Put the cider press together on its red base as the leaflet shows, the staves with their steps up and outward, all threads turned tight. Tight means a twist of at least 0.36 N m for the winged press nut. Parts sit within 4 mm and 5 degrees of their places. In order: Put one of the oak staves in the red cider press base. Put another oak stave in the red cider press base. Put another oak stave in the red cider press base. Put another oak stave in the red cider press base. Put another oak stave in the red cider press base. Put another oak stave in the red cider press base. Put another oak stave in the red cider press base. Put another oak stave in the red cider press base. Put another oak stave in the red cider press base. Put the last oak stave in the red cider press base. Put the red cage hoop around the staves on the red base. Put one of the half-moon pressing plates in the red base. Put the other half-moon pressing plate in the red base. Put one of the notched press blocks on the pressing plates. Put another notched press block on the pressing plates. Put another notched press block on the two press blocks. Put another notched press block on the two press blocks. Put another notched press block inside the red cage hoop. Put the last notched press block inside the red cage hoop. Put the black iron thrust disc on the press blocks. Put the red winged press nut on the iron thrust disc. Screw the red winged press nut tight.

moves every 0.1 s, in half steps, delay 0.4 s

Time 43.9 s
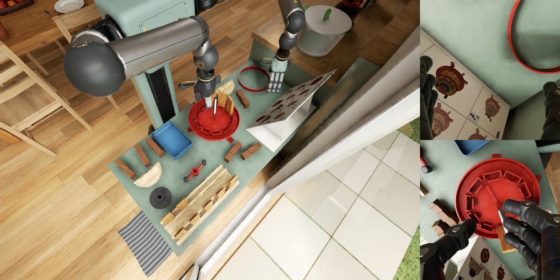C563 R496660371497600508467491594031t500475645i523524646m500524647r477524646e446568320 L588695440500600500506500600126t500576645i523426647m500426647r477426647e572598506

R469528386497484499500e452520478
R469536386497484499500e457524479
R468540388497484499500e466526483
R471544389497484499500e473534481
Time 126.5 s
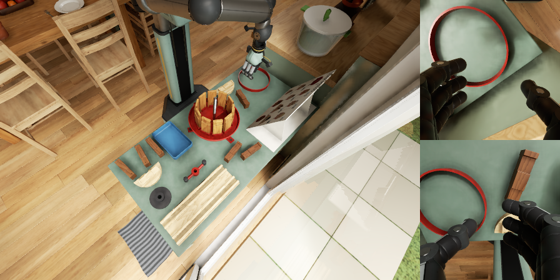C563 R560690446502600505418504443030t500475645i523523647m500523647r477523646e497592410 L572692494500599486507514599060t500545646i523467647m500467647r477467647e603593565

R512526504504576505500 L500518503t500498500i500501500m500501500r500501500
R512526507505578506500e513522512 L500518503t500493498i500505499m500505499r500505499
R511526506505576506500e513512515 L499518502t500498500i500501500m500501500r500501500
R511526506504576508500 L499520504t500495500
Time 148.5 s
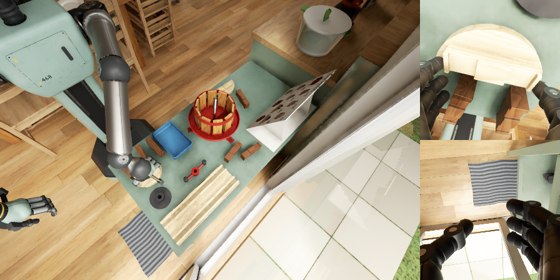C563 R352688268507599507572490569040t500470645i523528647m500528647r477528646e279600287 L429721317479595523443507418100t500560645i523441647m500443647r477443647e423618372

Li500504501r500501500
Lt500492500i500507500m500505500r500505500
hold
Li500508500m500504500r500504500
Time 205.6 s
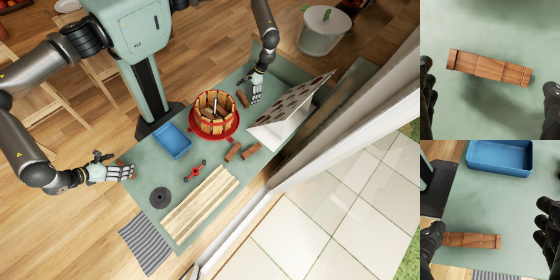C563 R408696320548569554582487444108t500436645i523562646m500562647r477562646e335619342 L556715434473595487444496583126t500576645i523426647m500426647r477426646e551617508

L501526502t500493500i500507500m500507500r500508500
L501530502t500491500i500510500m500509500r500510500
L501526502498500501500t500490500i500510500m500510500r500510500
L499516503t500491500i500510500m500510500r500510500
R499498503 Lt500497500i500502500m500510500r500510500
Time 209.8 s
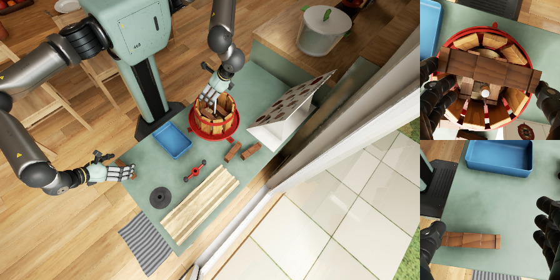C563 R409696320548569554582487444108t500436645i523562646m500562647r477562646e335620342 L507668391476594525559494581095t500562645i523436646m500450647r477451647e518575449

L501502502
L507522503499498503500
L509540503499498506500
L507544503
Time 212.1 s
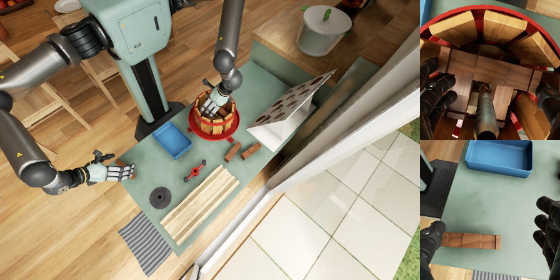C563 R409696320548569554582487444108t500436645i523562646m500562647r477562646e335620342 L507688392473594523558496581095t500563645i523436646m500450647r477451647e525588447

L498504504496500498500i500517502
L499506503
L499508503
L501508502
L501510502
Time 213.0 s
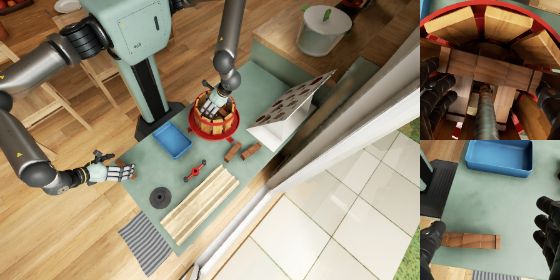C563 R409696320548569554582487444108t500436645i523562646m500562647r477562646e335620342 L507691391474594521558498582095t500563645i523436646m500450647r477451647e527589448

Lt500499500i500499500
Lt500501500m500499500r500499500
hold
Lt500501500i500500501m500498500r500498500
L499496503t500501500i500499500m500498500r500498500
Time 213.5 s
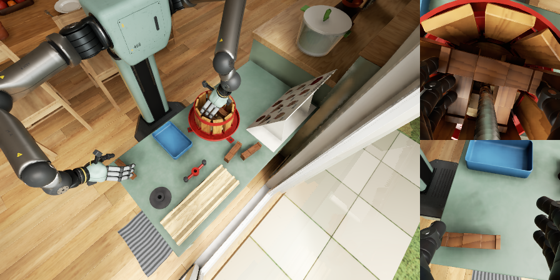C563 R409696320548569554582487444108t500436645i523562646m500562647r477562646e335620342 L507692391475594521558497582095t500563645i523436646m500450647r477451647e527589447

L501484504t500505500i500496500m500494500r500494500
L501468504t500503500i500498500m500490500r500491500
L499446503t500499500i500500501r500490499e484466505
L499428503t500497500i500502501m500494499e479456509
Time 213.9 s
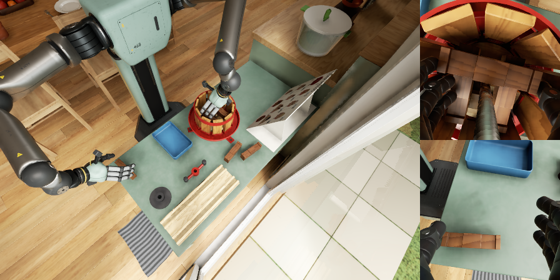C563 R409696320548569554582487444108t500436645i523562646m500562647r477562646e335620342 L507692391475594521558497582098t500565645i523434645m500449647r477450647e527590447

L499420503t500497500i500502500e478456510
L499420503t500498500i500503500e475458509
L499434503i500503500r500499500e476466504
L501452504i500503500e479474501
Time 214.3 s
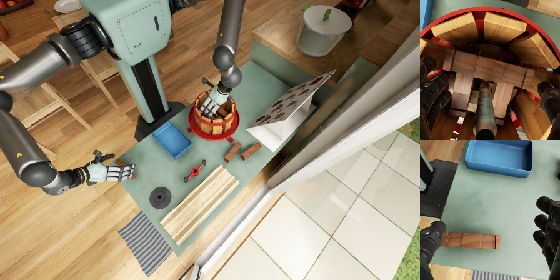C563 R409696320548569554582487444108t500436645i523562646m500562647r477562646e335620342 L507685392474594521558498582109t500567645i523432646m500441648r477442647e526585449

L499474503i500503500
L499492503
hold
hold
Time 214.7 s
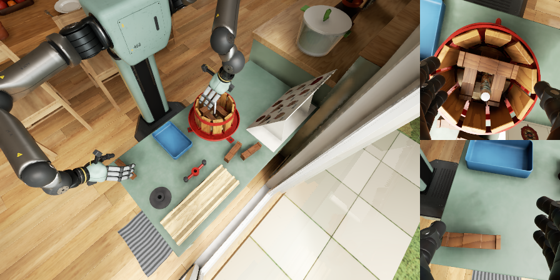C563 R409696320548569554582487444108t500436645i523562646m500562647r477562646e335620342 L507669392475595521558498582108t500564645i523435646m500438647r477439646e521576452

R492514505t500498500i500502500m500502500r500502500 L518490517498502497500
R482532509t500495500i500506500m500505500r500505500 L541480533495502496500
R474550515499500498500t500492500i500509500m500508500r500508500 L566476550491504494500
R468564516t500494501i500506501m500510500r500509500 L588480567489506490500
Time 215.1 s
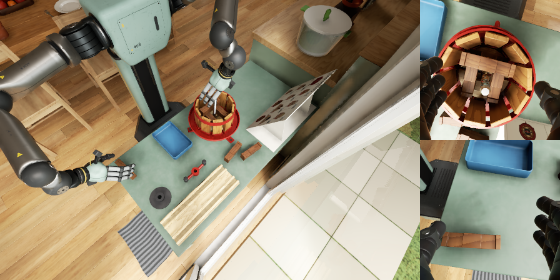C563 R409696320548569554582487444108t500436645i523562646m500562647r477562646e335620342 L507666392475594521558498582109t500564645i523438646m500438647r477438646e520574452

R471556514t500495500i500506500 L598494574488508489500
R481538508t500495500m500503500 L598510574491508489500
R492518505 L599524572491508489500
L598534570490506488500e542526568
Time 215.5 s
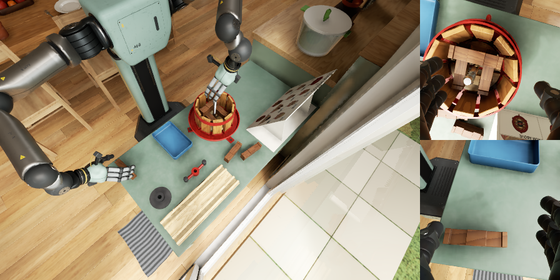C563 R405703321548569554582487444118t500431645i523568646m500567647r477568646e334622343 L515663397478596518559499581109t500564645i523438646m500438647r477438646e523571460

R499498503 L593544570490506488500e547542569
L593548570490508488500e544548567
L592548569492508488500e540552565
L585546564492506488500e531548559
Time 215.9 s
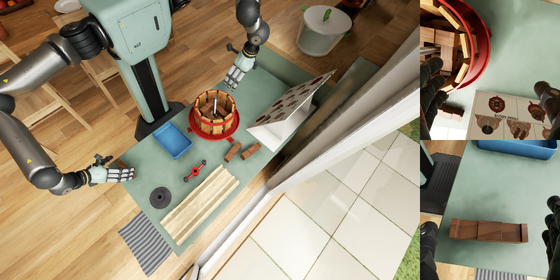C563 R401712323548569555582487444126t500424645i523574646m500574647r477574646e333624343 L537664413486598510564501577109t500564645i523438646m500438647r477438646e531570478

L566536550493504490500e523540547
L545524535496502493500e516534532
L521510517498502497500e509520513
hold
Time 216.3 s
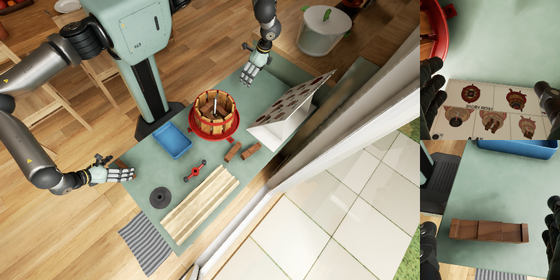C563 R401712323548569554582486444126t500424645i523574646m500574647r477574646e333624343 L558675427495600504568501573109t500564645i523438646m500438647r477438646e540580494

L500498500
hold
hold
L499498503
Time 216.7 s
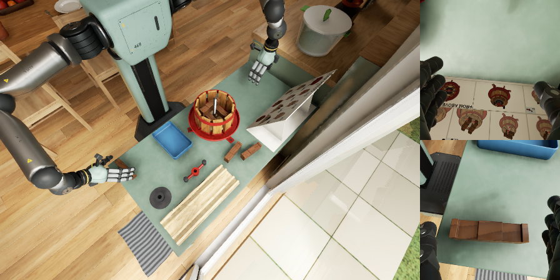C563 R401712323548569554582487444126t500424645i523574646m500574647r477574646e333624343 L569681435499600500570500572109t500564645i523438646m500438647r477438646e544587502

R499504503500498500500t500504500i500496500m500496500r500496500
R500516500t500508500i500492500m500493500r500492500
R500526500t500510499i500490500m500490500r500490500
R500526500t500510499i500490500m500490500r500490500
R498520501t500509499i500490500m500490500r500490500
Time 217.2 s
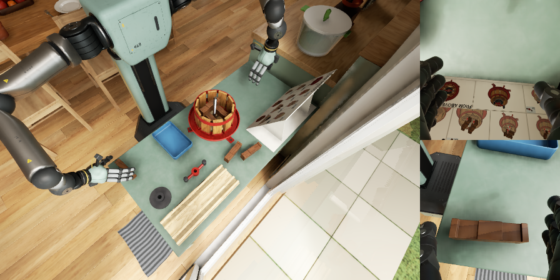C563 R401712323548569554582486444126t500424645i523574646m500574647r477574646e333624343 L569681435500600500570500572109t500564645i523438646m500438647r477438646e544587502

Rt500504500i500490500m500490500r500501500
Rt500497501i500501500m500501500r500498501
Rt500500502i500502501m500503501r500495502
Rt500504502i500501500m500502500r500493501
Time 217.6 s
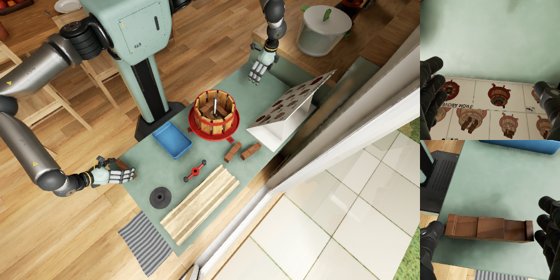C563 R401717323548568555582487445111t500434645i523563647m500563647r477563647e335625342 L569681435500600500570500572109t500564645i523438646m500438647r477438646e544587502

Ri500499500
Rt500507501i500496500m500496500r500493501
Rt500507501r500492501
Ri500497500m500497500
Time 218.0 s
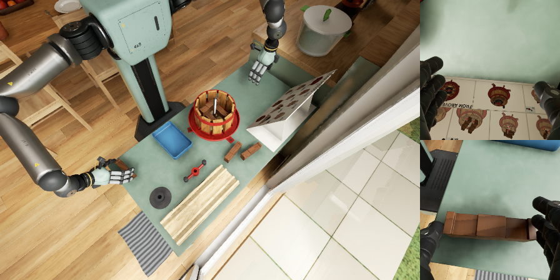C563 R401718323548569555582487445108t500433645i523559647m500559647r477563646e336625341 L569681435500600500570500572109t500564645i523438646m500438647r477438646e544587502

Rr500491501
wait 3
Rt500509501i500498500m500498500r500489501
Ri500497500
R502486503497498499500t500511500i500496500m500496500r500486501
R508462505495496496500t500511501i500496500m500496500r500485502
R524446511482484488500
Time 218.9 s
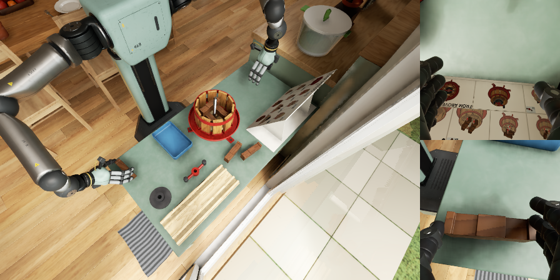C563 R401718323548569555582487445102t500436646i523554647m500555647r477563646e336625342 L569681435500600500570500572109t500564645i523438646m500438647r477438646e544587502

R549444523465468475500
R567448530450456468500
R572452530448452467500
R575454530446450468500
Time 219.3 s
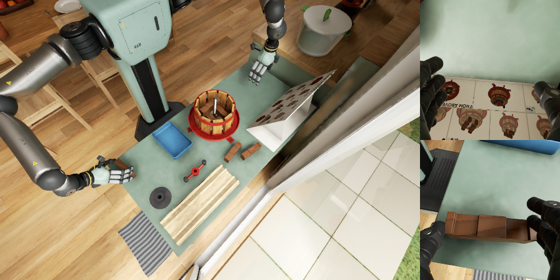C563 R402715323548569554583485446097t500437645i523551647m500552647r477564645e334625342 L569681435500600500570500572109t500564645i523438646m500438647r477438646e544587502

R573454531444450469500
R573454531445448471500
R572454530446448475500
R576452532444446477500
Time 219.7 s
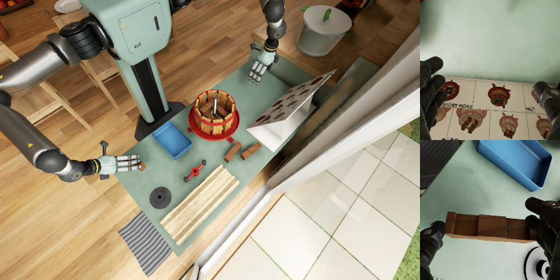C563 R415704328548575545587454483096t500437645i523549647m500550647r477563645e328624346 L569681435500600500570500572109t500564645i523438646m500438647r477438646e544587502

R571456532444446479500
R571456532445446481500
R573454531444446484500
R573454531444444487500
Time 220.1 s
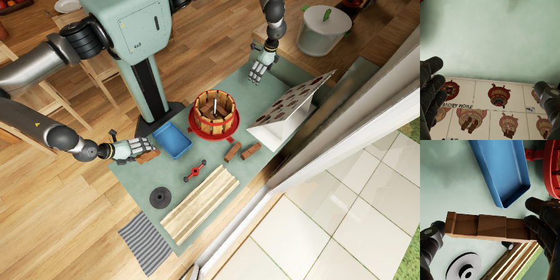C563 R431695334550581532571441539096t500437645i523549647m500550647r477563645e329622346 L569681435500600500570500572109t500564645i523438646m500438647r477438646e544587502

R574454533443442489500e566460469
R573454531442444492500e572450472
R573454531442444495500
R574454533443444497500
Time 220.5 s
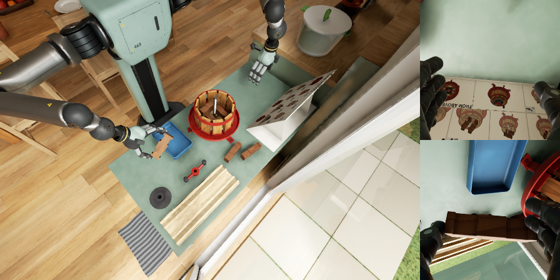C563 R447686340552584518537460584096t500437645i523549647m500550647r477564645e336618341 L569681435500600500570500572109t500564645i523438646m500438647r477438646e544587502

R574454533442444499500
R573454531442444502500
R571454532443444504500
R571456532445444507500t500510501r500483502e602436515
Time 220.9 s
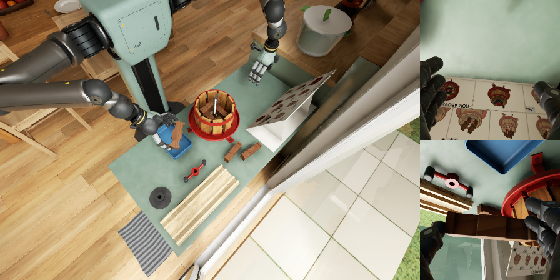C563 R465675348552585502488506599096t500437645i523549647m500550647r477564645e357605334 L569681435500600500570500572109t500564645i523438646m500438647r477438646e544587502

R569456534444446510500e605432525
R569458536441446512500e607436536
R566462539442446514500e600442545
R562466543443448515500
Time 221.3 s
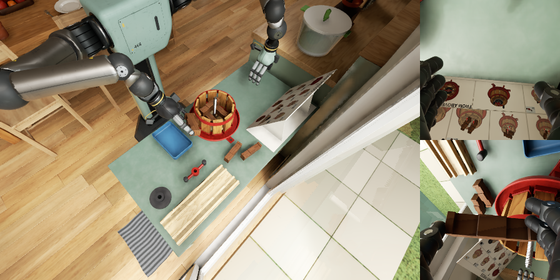C563 R480667353553584489452540578096t500437645i523549647m500550647r477564645e373596334 L569681435500600500570500572109t500564645i523438646m500438647r477438646e544587502

R557472551443448518500
R550478558443448523500
R547482565444450524500
R542492568443452525500
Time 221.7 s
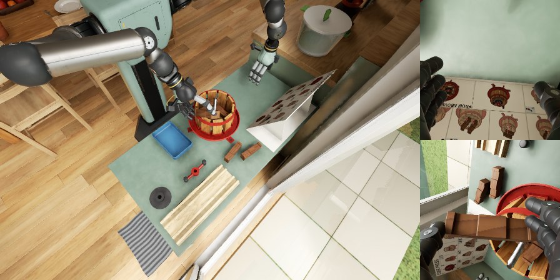C563 R495658360553581475424558529096t500437645i523549647m500550647r477564645e396581341 L569681435500600500570500572109t500564645i523438646m500438647r477438646e544587502

R534506571442452528500e589466604
R523530561445452529500e576466617
R513556542446456530500e574490607
R504568521454464528500e569518577
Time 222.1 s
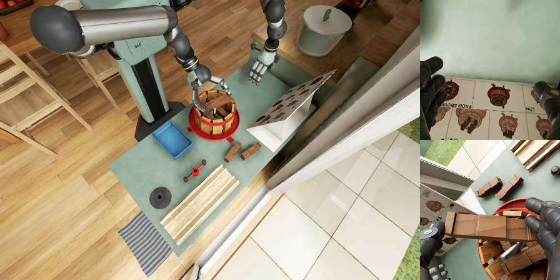C563 R508653372552576462415545472096t500437645i523549647m500550647r477564645e417571357 L569681435500600500570500572109t500564645i523438646m500438647r477438646e544587502

R499560506470476520500
R497542499483486511500
hold
R496500501
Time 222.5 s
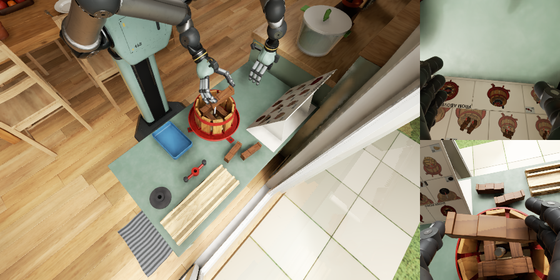C563 R514660385552569449427504431096t500437645i523549647m500550647r477564645e435565382 L569681436500600500570500572109t500564645i523438646m500438647r477438646e544587502

R496496501500500500500
hold
hold
hold
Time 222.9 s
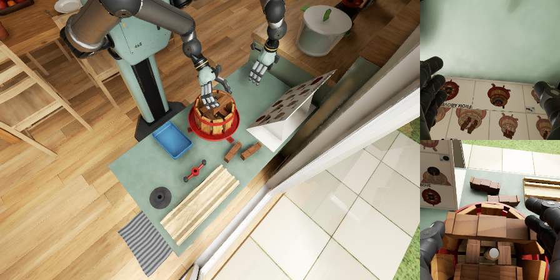C563 R514669385552566445437486424096t500437645i523549647m500550647r477564645e442569388 L570681435500600500570500572109t500564645i523438646m500438647r477438646e544587502

R496498501
R494498499
R494498499
hold
hold
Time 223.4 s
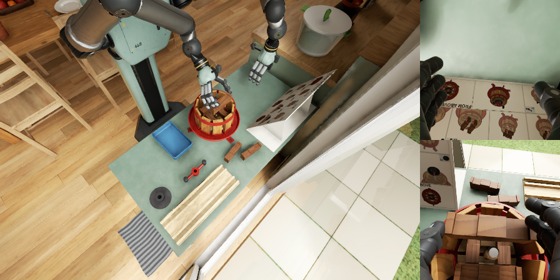C563 R514669385552566445437486424096t500437645i523549647m500550647r477564645e442569388 L570681435500600500570500572109t500564645i523438646m500438647r477438646e544587502

R494520499
R492542498501498502500
R492548498
R494540499
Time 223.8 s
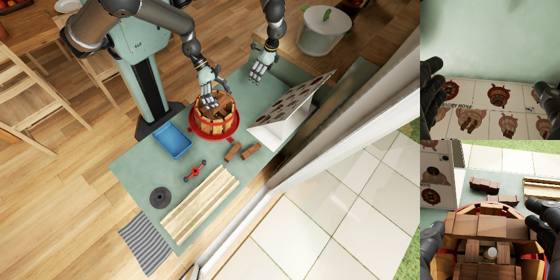C563 R514669385552566445437486424096t500437645i523549647m500550647r477564645e442569387 L569681435500600500570500572109t500564645i523438646m500438647r477438646e544587502

R498530501
R498524501
R499528498e516530492
R502530496e517542479
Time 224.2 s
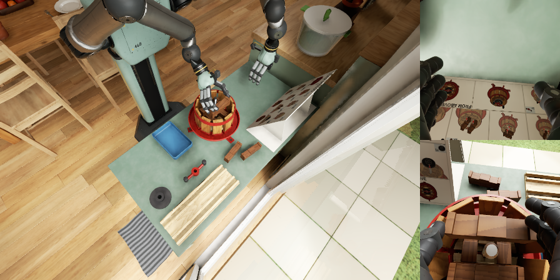C563 R513676385551567446438485423096t500437645i523549647m500550647r477564645e445573387 L569681435500600500570500572109t500564645i523438646m500438647r477438646e544587502

R502518496e511532481
R499504498
hold
hold
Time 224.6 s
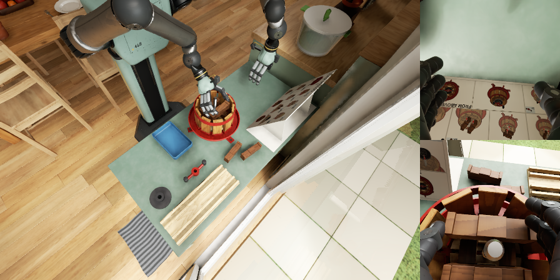C563 R513683385551566446438486423096t500437645i523549647m500550647r477564645e449578387 L569681435500600500570500572109t500564645i523438646m500438647r477438646e544587502

hold
hold
R496502501
R497508502
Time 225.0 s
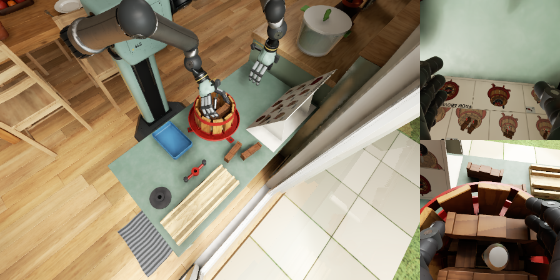C563 R514686384551567446438486423096t500437645i523549647m500550647r477564645e450582384 L569681435500600500570500572109t500564645i523438646m500438647r477438646e544587502

R497510502498500501500
R498508501
R497508499
R496508501
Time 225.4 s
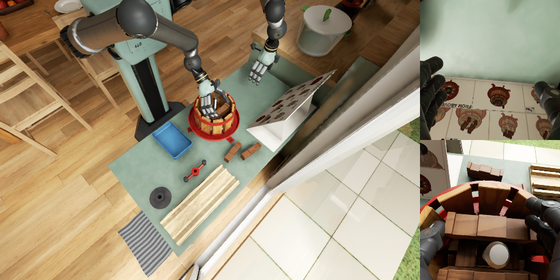C563 R514687384552567446438486423096t500437645i523549647m500550647r477564645e450582384 L569681435500600500570500572109t500564645i523438646m500438647r477438646e544587502

R496506501
hold
hold
Rt500505501r500490502
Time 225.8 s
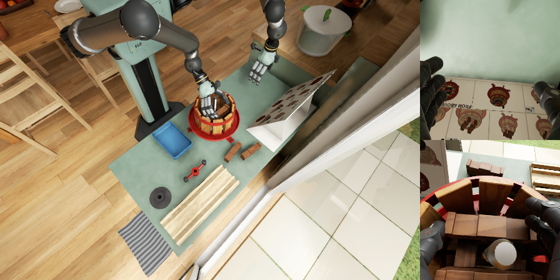C563 R514689384551566445438485423096t500437645i523549647m500550647r477564645e452584385 L569681435500600500570500572109t500564645i523438646m500438647r477438646e544587502

R496500501t500501500r500499500
Rt500499500i500501500m500501500r500501500
hold
Rt500499500i500502500m500502500r500501500
R497496502t500499500i500502500m500502500
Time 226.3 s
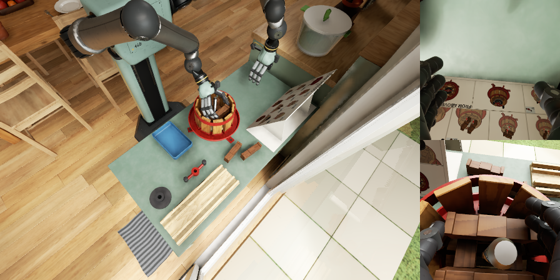C563 R514689384551566445438485423096t500437645i523549647m500550647r477564645e452584385 L569681435500600500570500572109t500564645i523438646m500438647r477438646e544587502

R491490508t500496500i500505500m500505500r500504500
R486478511t500497500i500509500m500509500r500503501
R486456511t500501500i500510499m500509499r500500501
R490436507r500497501
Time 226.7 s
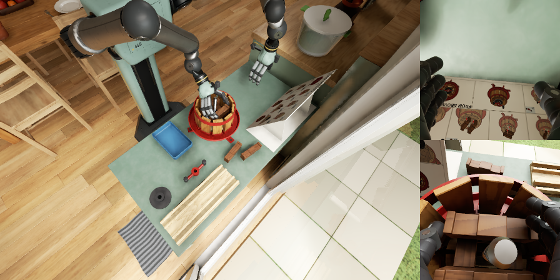C563 R514689385551566445438485423099t500435644i523550647m500552647r477566645e452584385 L569681435500600500570500572109t500564645i523438646m500438647r477438646e544587502

R492426503t500503501i500504500r500496501
R496424501m500501500r500496501e461446506
R497434502t500501500r500496500e464442521
R497450502t500501500e472460516
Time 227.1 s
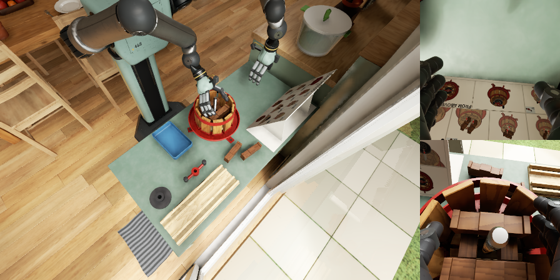C563 R512683387551566446438485423109t500433644i523559647m500560647r477568646e450581386 L570681435500600500570500572109t500564645i523438646m500438647r477438646e544587502

R497472502r500498500
R497492499
hold
hold
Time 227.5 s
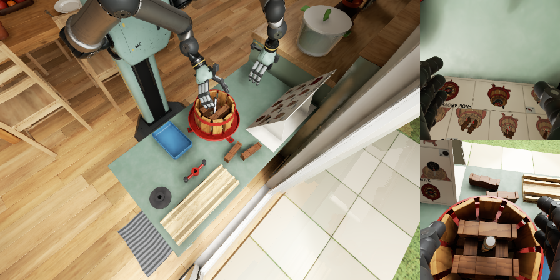C563 R511668387551566445438485423109t500436645i523562647m500562647r477563646e442569387 L569681435500600500570500572109t500564645i523438646m500438647r477438646e544587502

R507502481509502503500t500498500i500502500m500502500r500502500
R516506459521506510500t500494500i500505500m500506500r500505500
R528516429534510519500t500494500i500506500m500506500r500506500
R538530411542512525500
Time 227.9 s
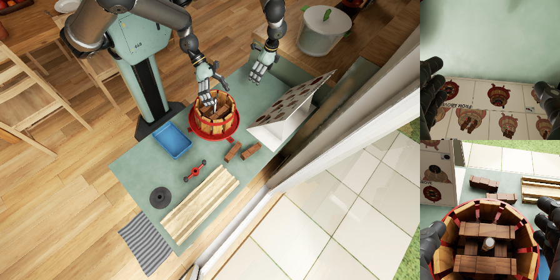C563 R511666387551566445438485423108t500436645i523562647m500562647r477562646e440567388 L570681435500600500570500572109t500564645i523438646m500438647r477438646e544587502

R542542403545514528500
R541552409542514528500
R538562416539514527500
R534570423534514523500e559580510
